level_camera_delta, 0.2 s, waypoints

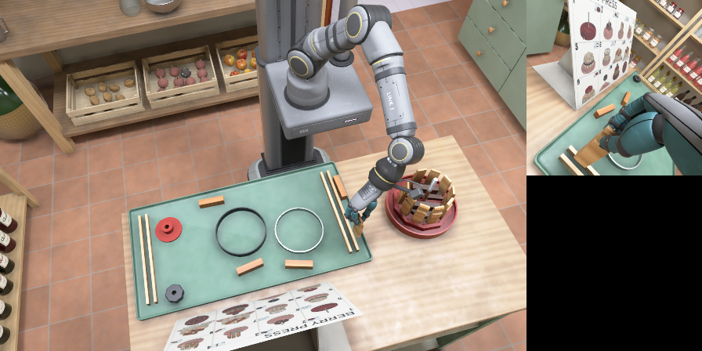R 195 962 448, 6 99 -16, -93 0 -36, 3, tips 13 33 105, 18 50 105, 3 49 105. Base. Camera 1128, -5 85 52, 100 5 0

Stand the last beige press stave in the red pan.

R515479515500478500497t500511496i500494498m500495498 B500500500
